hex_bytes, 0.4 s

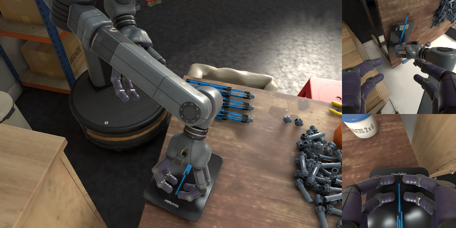R 20 730 306, -24 83 -50, -90 0 43, 16, tips 22 -18 156, 22 17 156, -22 19 156, -22 -19 156. L -74 558 524, 26 55 -79, 77 -61 -17, 79, tips 22 49 176, 22 -49 176, -22 -49 176, -22 49 176. Camera 760, 1 78 62, 100 -1 0

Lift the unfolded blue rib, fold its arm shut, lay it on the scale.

92881A652800800800AD180072F8268008DA83A8008B282C80074E82C8008008008008008007A2800800800800800800800800800800800800
